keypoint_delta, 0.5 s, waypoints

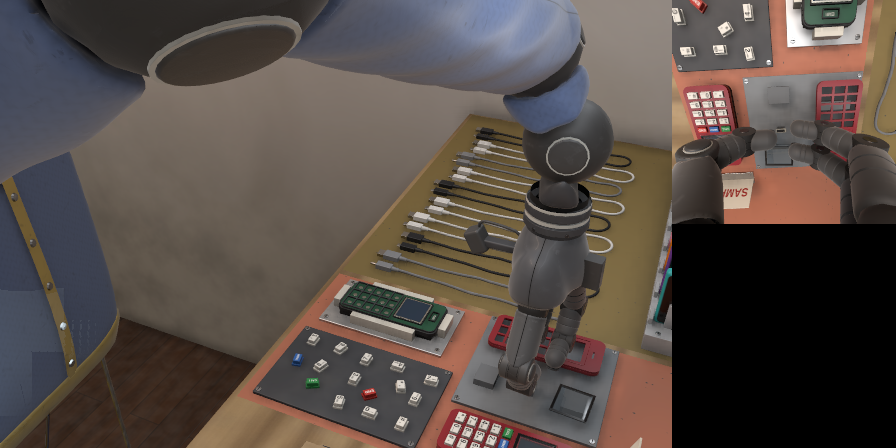R 215 542 607, 3 100 -1, 53 -1 85, 13, tips 0 -20 158, 15 16 160, -15 16 160. Camera 573, 0 52 86, 100 -1 0

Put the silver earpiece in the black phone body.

R506509493506499501501499493t500500500i500501500m500501500
